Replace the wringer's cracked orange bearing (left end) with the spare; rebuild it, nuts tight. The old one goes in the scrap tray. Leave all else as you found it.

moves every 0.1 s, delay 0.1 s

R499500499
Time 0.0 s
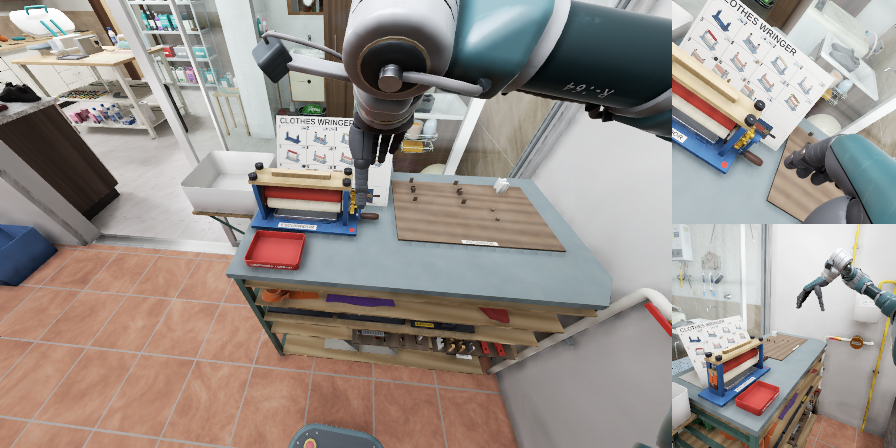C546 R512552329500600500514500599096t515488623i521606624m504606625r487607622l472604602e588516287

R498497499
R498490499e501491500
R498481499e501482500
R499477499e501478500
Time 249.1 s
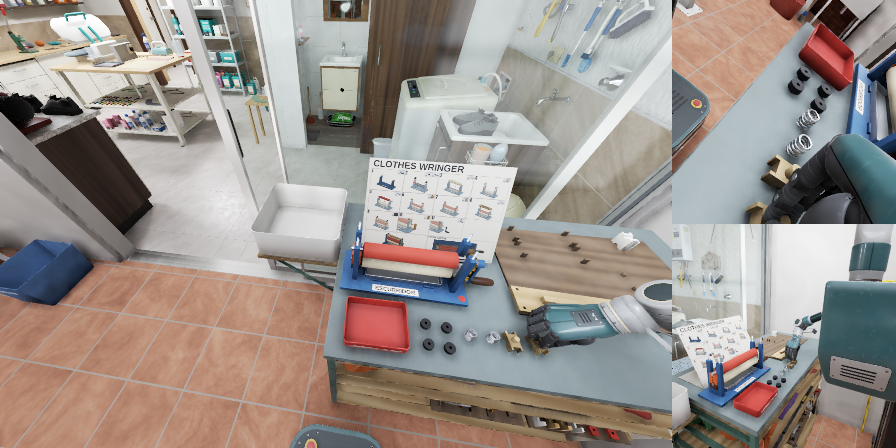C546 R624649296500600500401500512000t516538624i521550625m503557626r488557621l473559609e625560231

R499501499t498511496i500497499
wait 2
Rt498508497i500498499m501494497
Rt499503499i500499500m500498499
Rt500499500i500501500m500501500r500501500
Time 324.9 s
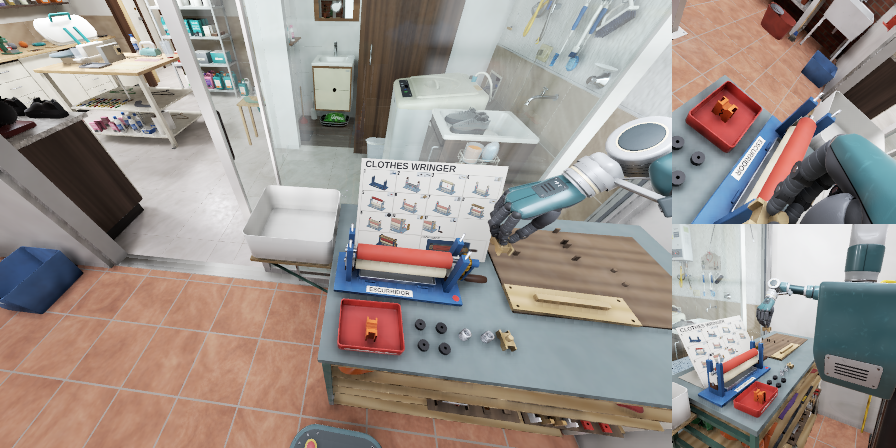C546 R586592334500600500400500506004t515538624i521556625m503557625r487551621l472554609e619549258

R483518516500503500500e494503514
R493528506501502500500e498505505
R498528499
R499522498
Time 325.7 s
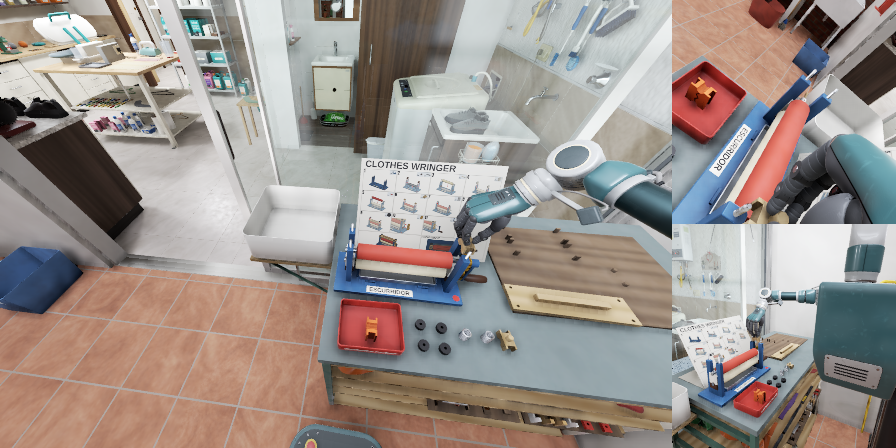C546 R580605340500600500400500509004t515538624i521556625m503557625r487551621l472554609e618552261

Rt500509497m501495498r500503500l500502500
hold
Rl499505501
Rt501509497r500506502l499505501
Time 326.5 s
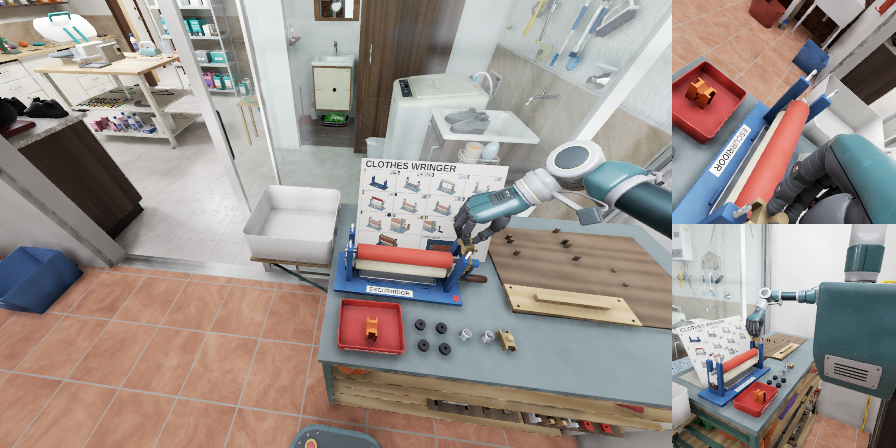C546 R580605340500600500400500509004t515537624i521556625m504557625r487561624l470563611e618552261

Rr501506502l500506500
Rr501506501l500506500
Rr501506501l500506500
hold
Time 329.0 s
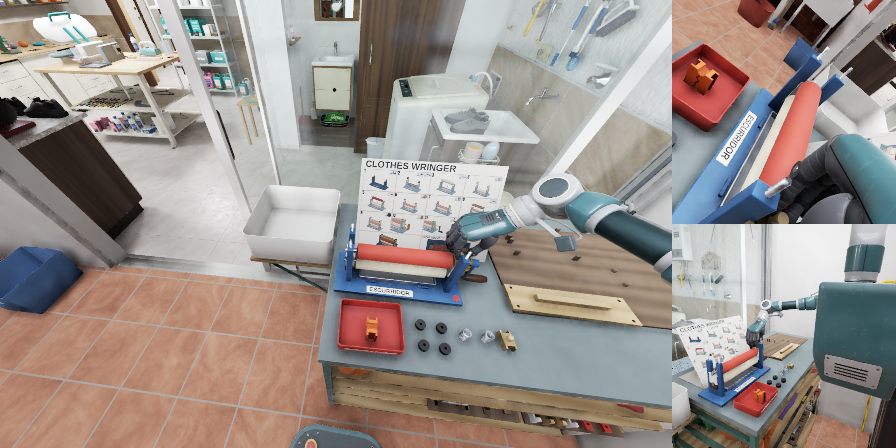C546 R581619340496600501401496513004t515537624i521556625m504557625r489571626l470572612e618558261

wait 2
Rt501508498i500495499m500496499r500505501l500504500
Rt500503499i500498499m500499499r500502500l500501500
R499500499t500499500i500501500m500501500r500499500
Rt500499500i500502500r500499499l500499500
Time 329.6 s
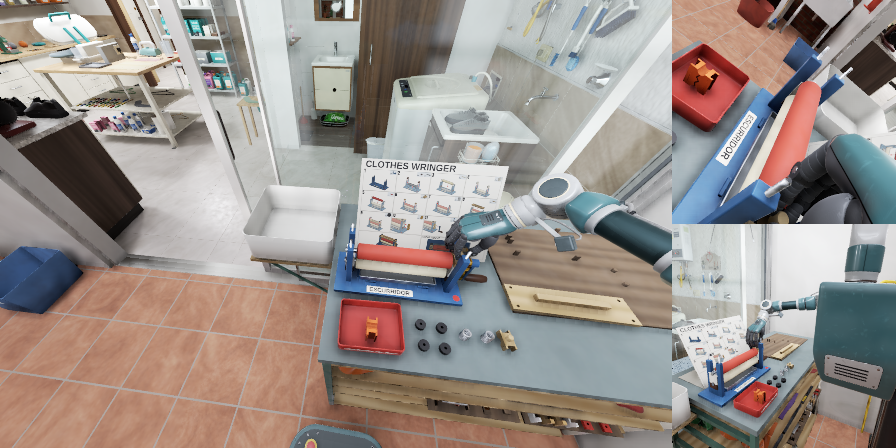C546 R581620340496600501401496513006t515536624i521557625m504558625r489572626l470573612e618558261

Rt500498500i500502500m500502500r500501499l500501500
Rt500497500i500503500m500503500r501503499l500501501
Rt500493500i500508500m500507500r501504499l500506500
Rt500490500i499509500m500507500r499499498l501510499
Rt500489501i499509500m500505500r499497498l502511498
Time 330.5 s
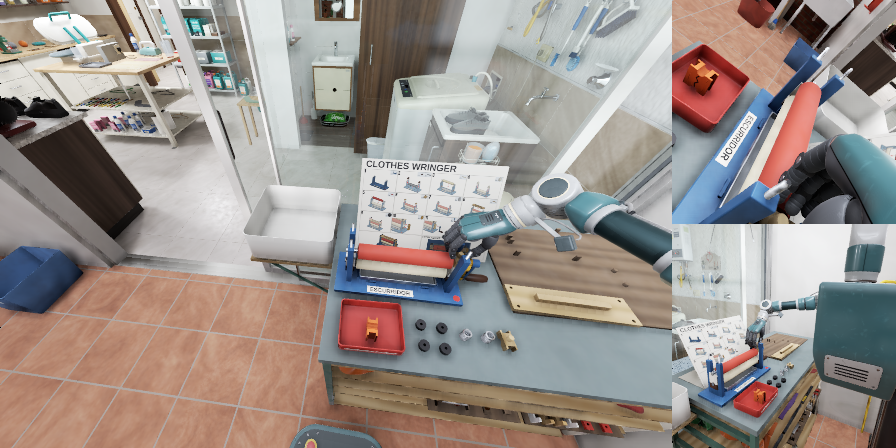C546 R581619340496600501401496513025t515526624i521567625m504566625r488568622l473584611e619557261

R498468499t500501500
R498458498t500506500l499499499
R498457497t500507500l500497499
R501464494l500496500
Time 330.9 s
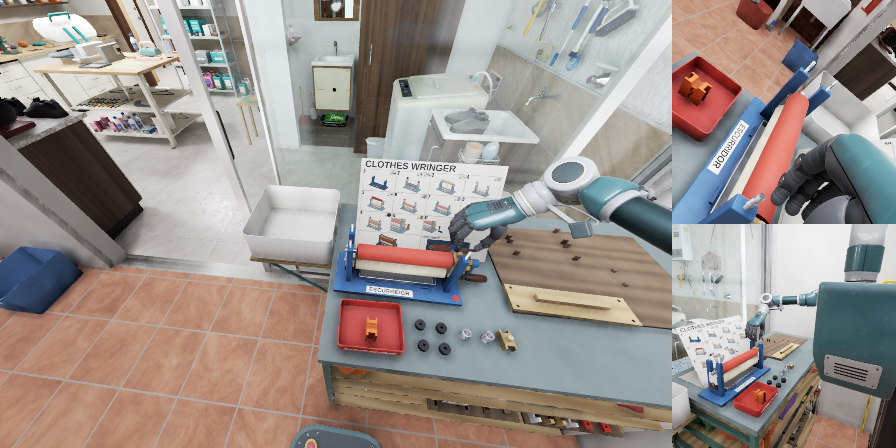C546 R581606340496600501401496513026t515525625i521565625m504566625r487567622l472582609e619553260

R508476484500499499500l500496500
R516486472l500496500e509495474
R523495461500499499500l500495500e511497465
R527501454500498499500l500495500
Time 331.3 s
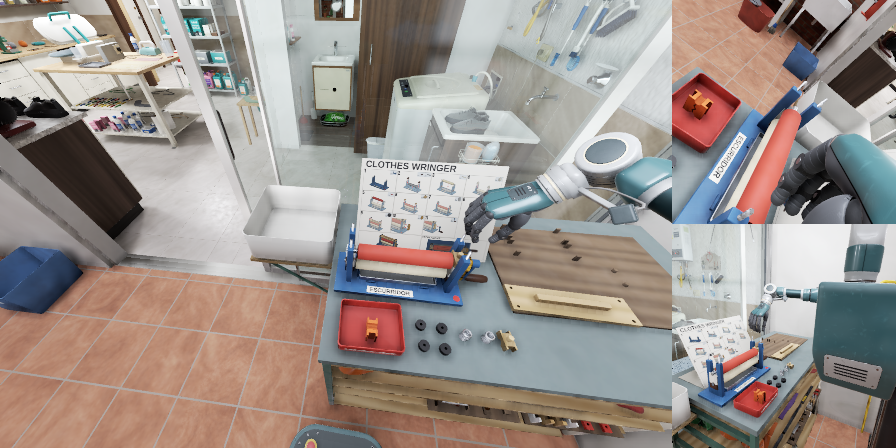C546 R586597332497600502401497512023t515528625i521565625m504566625r487566622l472577609e622551249

R527511453l500495500
R526521456499498499500l500496500
R521534464l500496500
R517543471499499499500l500496500
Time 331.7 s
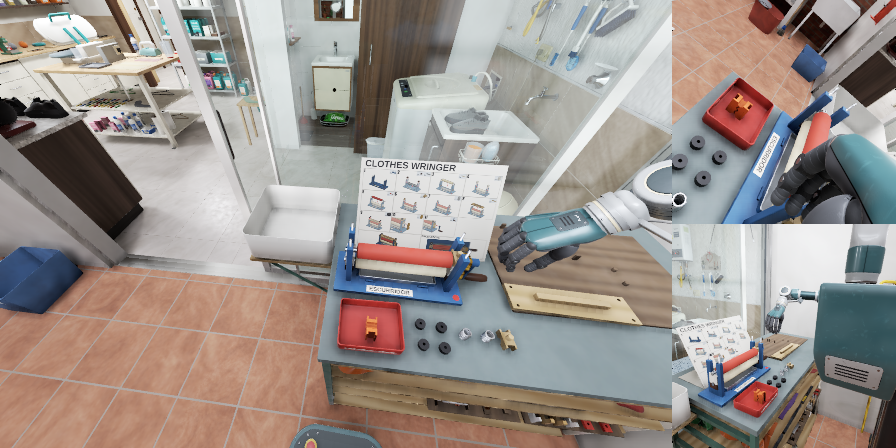C546 R597603314498600501401498510023t515528625i521565625m504566625r487566622l472571609e625553233

R514549475500499498500
R513550477500498498500
R512548479
R510544481500499499500
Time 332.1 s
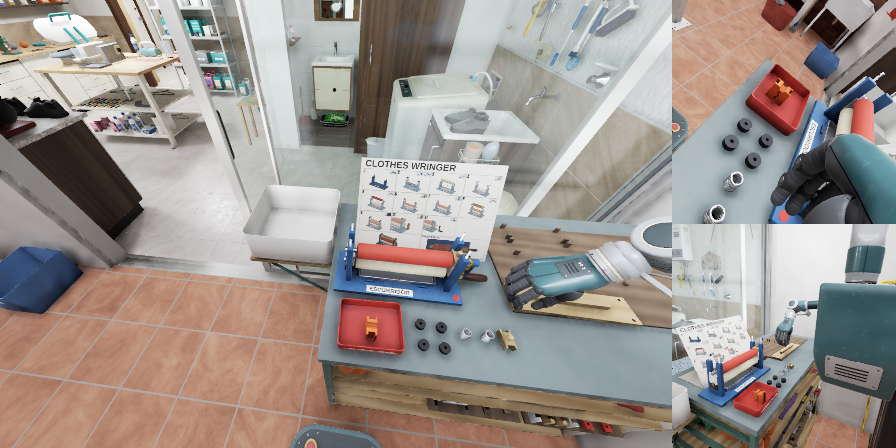C546 R603623304499600501400499508023t515528625i521565625m504566625r487566622l472568609e625556227

R507533485500499499500
R504521490
R502510495
hold
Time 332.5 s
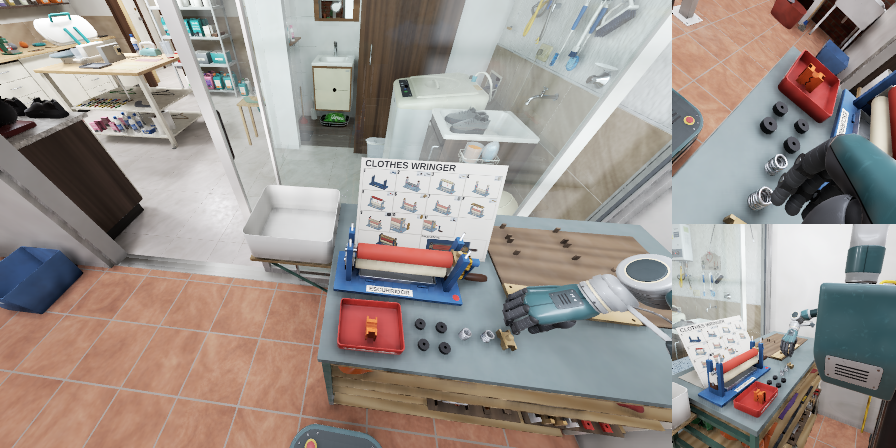C546 R606636299500600501400500507023t515528625i521565625m504566625r487566622l472568609e625557226

hold
hold
R498506500
R498514501
R498522501e501500513
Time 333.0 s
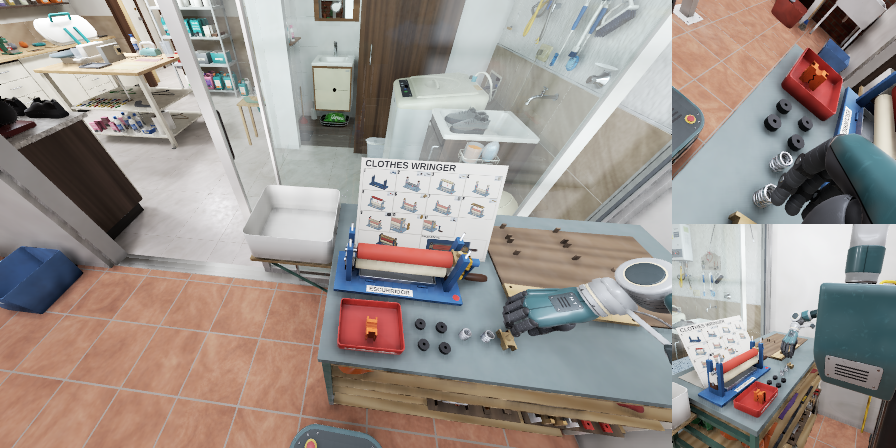C546 R606638299500600501400500507023t515528625i521565625m504566625r487566622l472568609e625558228

R498526501e499502515
R499522501
R498516499
hold
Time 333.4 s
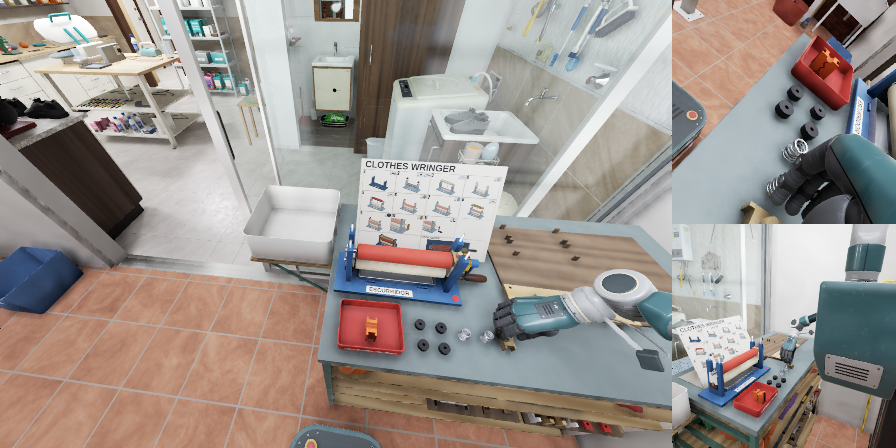C546 R606648300500600500400500507023t515528625i521565625m504566625r487566622l472568609e625560232

R499501498
hold
hold
Rt500503500i500498500m500497500r500496500l501497500
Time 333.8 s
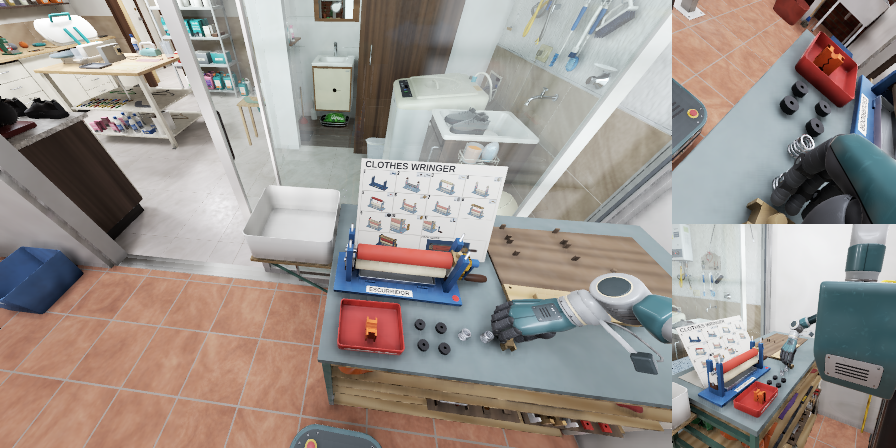C546 R606649299500600501400500507023t515528625i521565625m504566625r487566622l472568609e625560232

Rt500506500i500495500m500495500r500494500l501495500
Rm500495500l500495500
Rt500505500i500495500m500495500r500494500l500495500
Rt500505500i500495500m500495500r500494500l500495500
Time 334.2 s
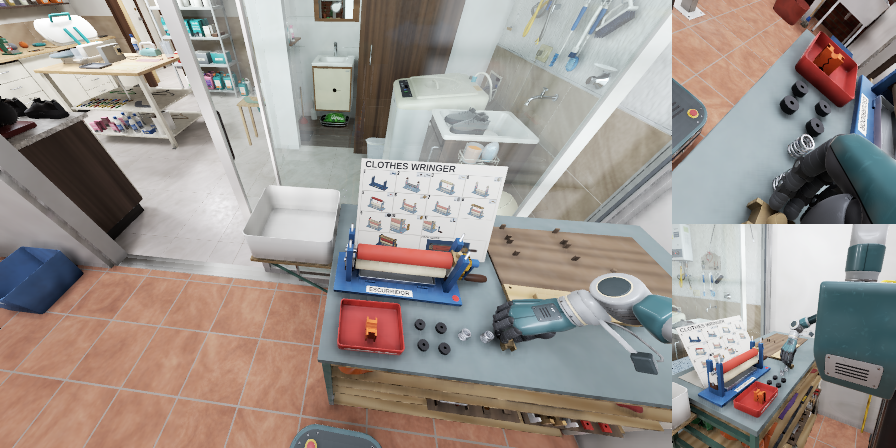C546 R606649299500600501400500507012t515533625i521561625m504560625r487560622l472562609e625560232

Rt500505500i500495500m500495500r500494500l500495500
Rt500505500i500495500m500495500r500494500l500495500
Rt500503499i500498500m500499500l500495500
Rt500508497i500497498m500499499
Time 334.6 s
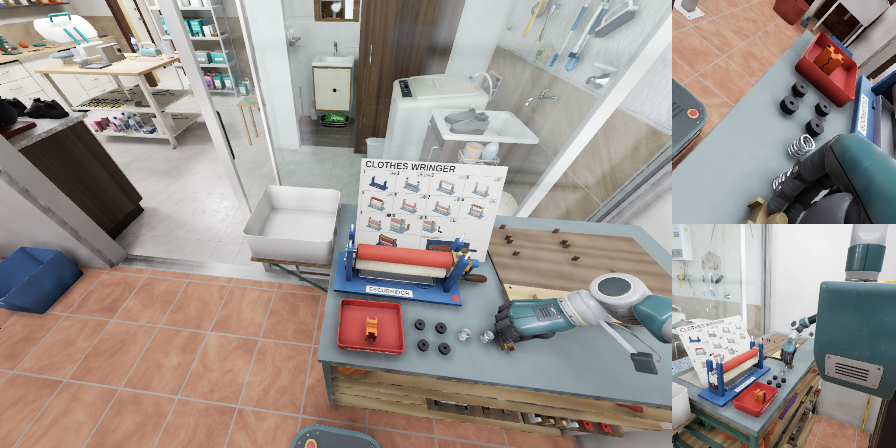C546 R606649299500600501400500507006t515536625i521557626m504557626r487553622l472556609e625560232

Rt501513495i500495497m500498498
R499498500t501514495i500493497m500496498
R498491500t501512496m501495498r500499500l500499500
R498481499
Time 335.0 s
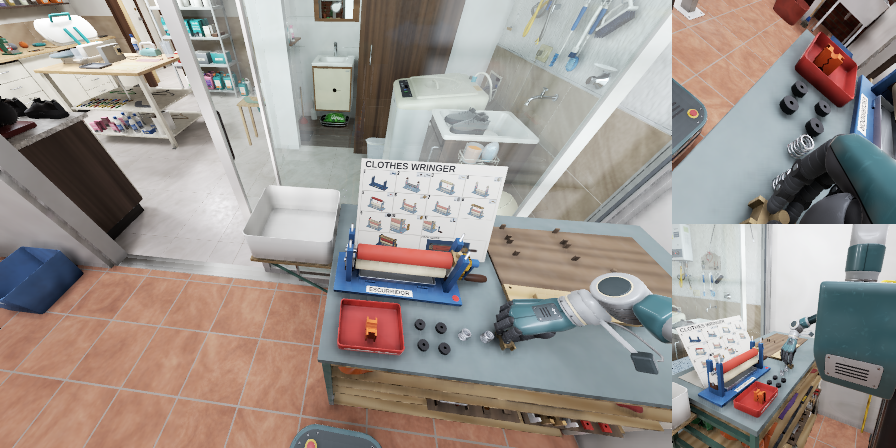C546 R606648300500600501400500507004t515539624i522557625m504558626r487552622l472554609e625559232

R499468499i499493498
R498457500m500494497
R491452503
R483451507499500500500
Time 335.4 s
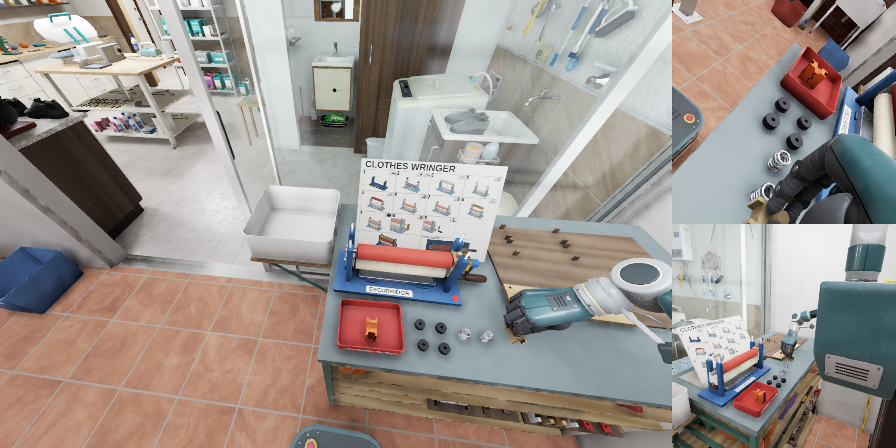C546 R605632300500600501400500507004t515538624i521557625m504558625r487551622l472553609e625557226

R475451512
R471451515
R469451515
R469451514
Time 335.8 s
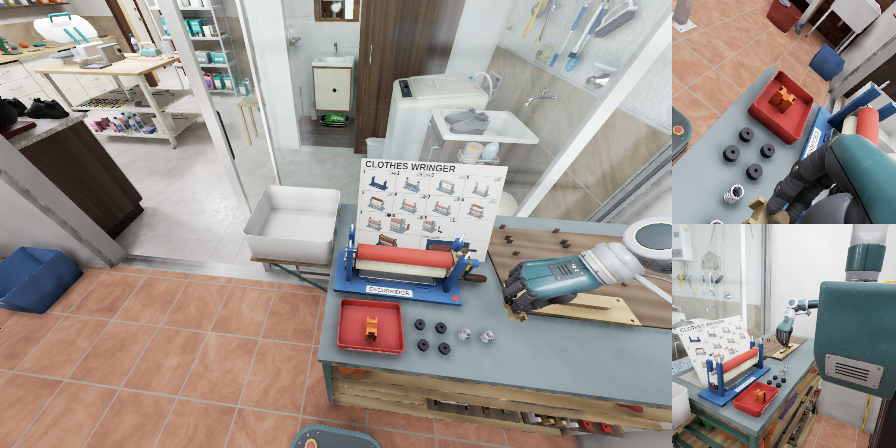C546 R595612306500600500400500507004t515538624i521557625m503558625r487551622l472553609e625555228

R466454516
R462459518500501501500
R456468522
R452477524e494488535
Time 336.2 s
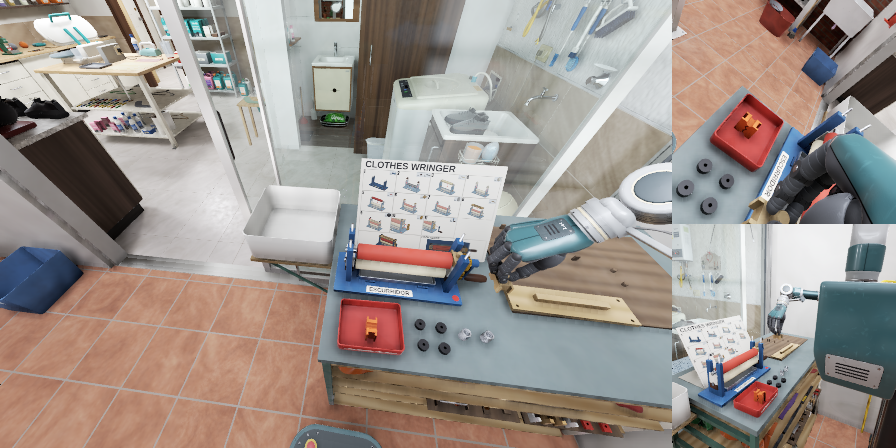C546 R580595314500600500400500508004t515538624i521557625m503558625r487551622l472553609e625553238

R448488526e492487539
R447495526e489491542
R446499526e487495542
R447499526e484495543
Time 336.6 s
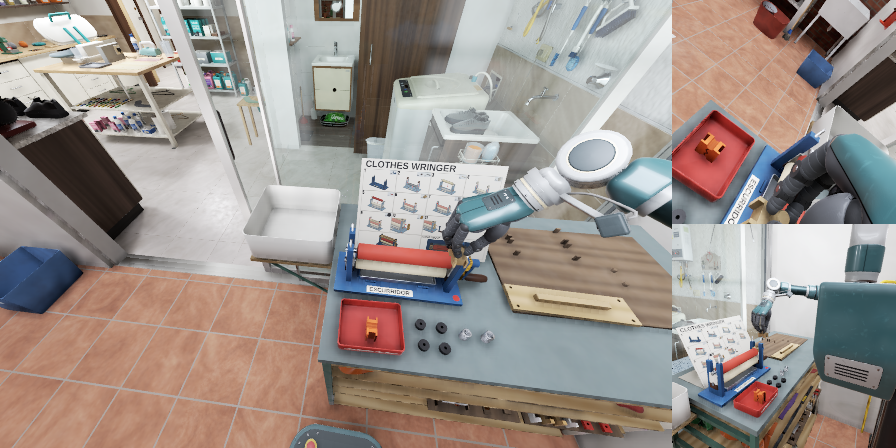C546 R559592325500600500400500508004t515538624i521557625m503557625r487551622l472553609e620548256

R446500526e480493544
R446500526
R446500526
R447499526
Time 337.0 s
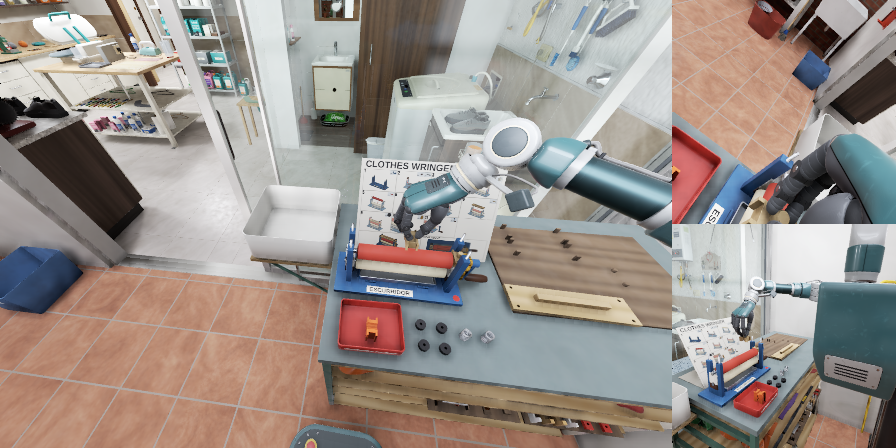C546 R537592336500600500400500508004t515538624i521557625m503557625r487551622l472553609e611546274

R447500526500500501500e467496541
R448500526e465495538
R454503523
R463509518
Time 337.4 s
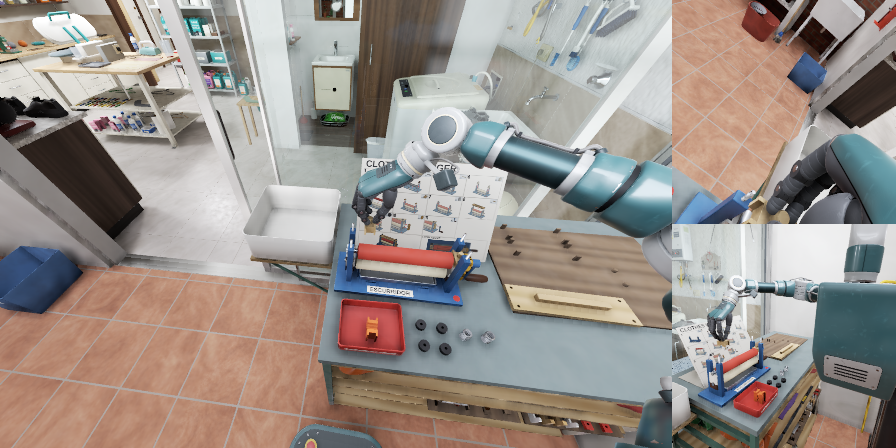C546 R517592347500600499400500508004t515538624i521557625m503557625r487551622l472553609e597544290

R478519509
R491526503
R499526499
R499520499e500509501
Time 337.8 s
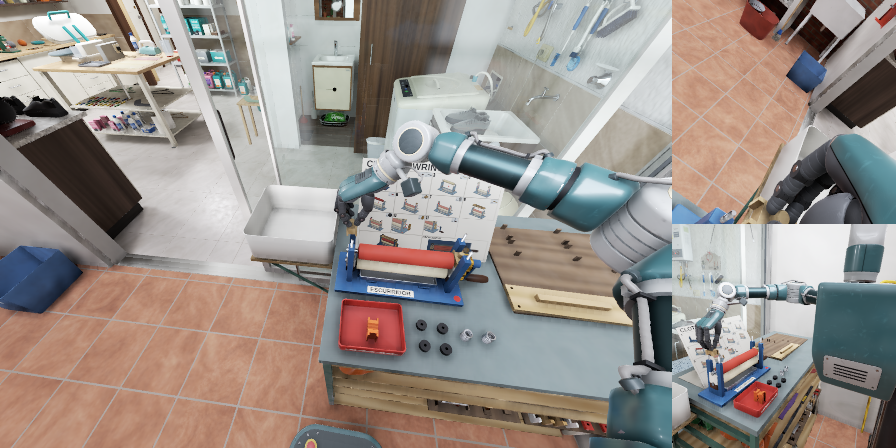C546 R511602350500600500400500508004t515538624i521557625m503557625r487551622l472553609e593549294

R499511499e499501501
R498504499e500501500
hold
Rt502510496i499493497m501494497
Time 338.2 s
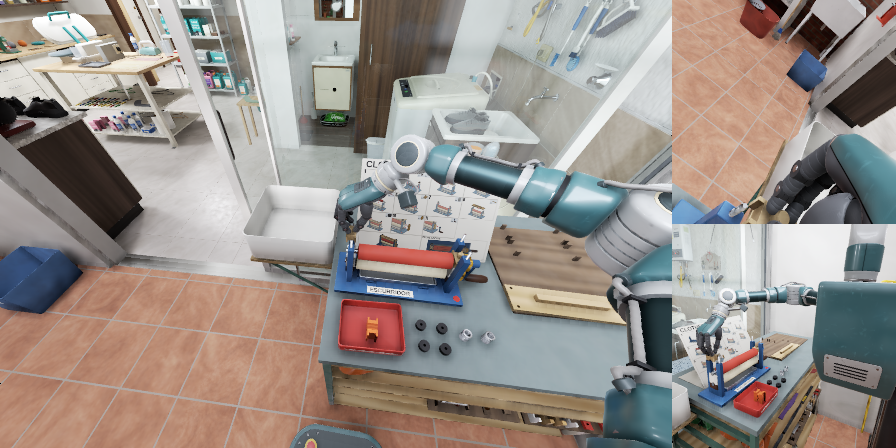C546 R511605350500600500400500508004t515538624i521557625m503557625r487551622l472553609e593550294

hold
hold
R499500499
hold
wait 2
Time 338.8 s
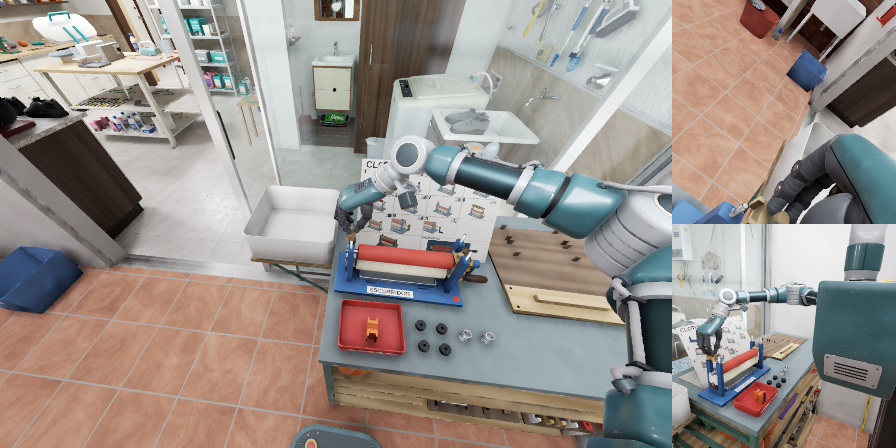C546 R511605350500600500400500508004t516538624i521556625m504557625r487551622l472553609e593550294

Rt501511497i499495499r501503500l500502500
Rl499505501
Rr500506502
Ri500494497m500496498r501506502l499505501
Rr501506502l499505501
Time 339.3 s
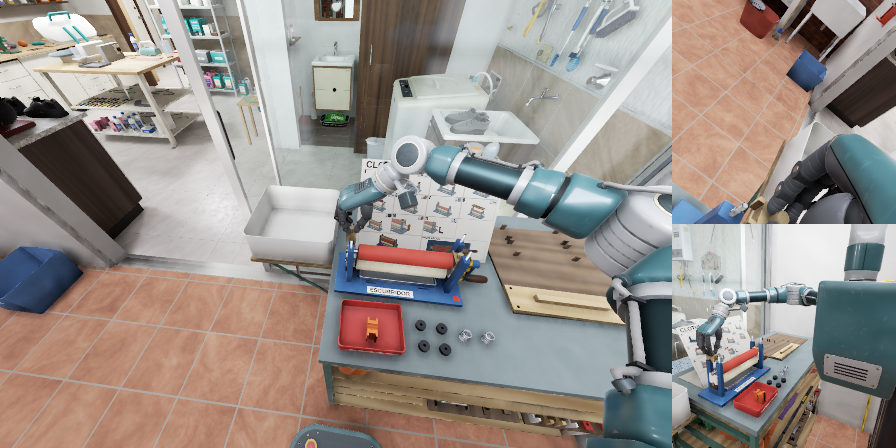C546 R511605350500600500400500508004t516538624i521557626m504557625r488556623l471558610e593550294

Ri500495498r501506502l499505501
Rr500506502l499505501
Rm501495498r500506502l500505501
Rr500506501l500506500
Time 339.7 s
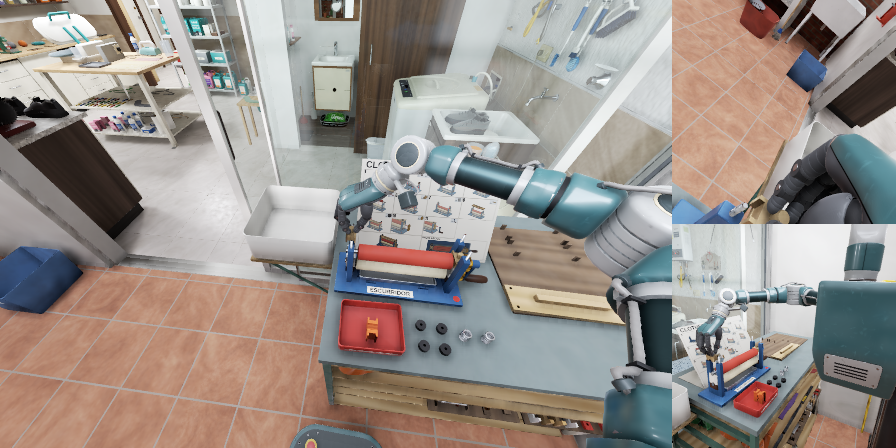C546 R511605350500600500400500508004t516539624i521557625m504558625r489563626l470564611e593550294

Rt501509497i499494498r500506501l500506500
hold
hold
R502502498500500502500
